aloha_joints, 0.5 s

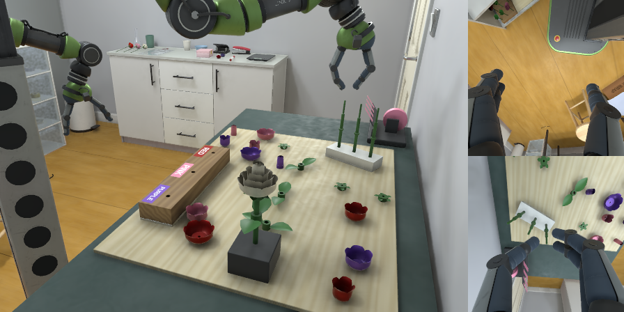R joints 21 25 80 -16 -69 -155, 628 -463 1075, 0 0 -100, -70 71 1, 20, tips 0 -19 145, 12 18 147, -12 18 147. L joints -1 -40 108 0 -100 1, 141 220 868, 15 0 -99, -99 0 -15, 126, tips 0 75 145, 12 -74 147, -12 -74 147. Torso joints 831. Base. Camera -190 -1047 1308, 55 72 -42, 80 -60 0
[-0.011, -0.690, 1.889, 0.004, -1.743, 0.012, 1.00, 0.000, 0.075, 0.145, 0.012, -0.074, 0.147, -0.012, -0.074, 0.147, 0.370, 0.435, 1.395, -0.286, -1.196, -2.700, 0.16, 0.000, -0.019, 0.145, 0.012, 0.018, 0.147, -0.012, 0.018, 0.147, 0.831, 0.000, 0.000, 0.000]

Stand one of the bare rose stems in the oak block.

[-0.012, -0.690, 1.888, 0.004, -1.743, 0.014, 1.00, 0.000, 0.075, 0.145, 0.012, -0.074, 0.147, -0.012, -0.074, 0.147, 0.370, 0.435, 1.395, -0.284, -1.195, -2.700, 0.16, 0.000, -0.019, 0.146, 0.012, 0.018, 0.147, -0.012, 0.018, 0.147, 0.831, 0.006, 0.001, 0.042]
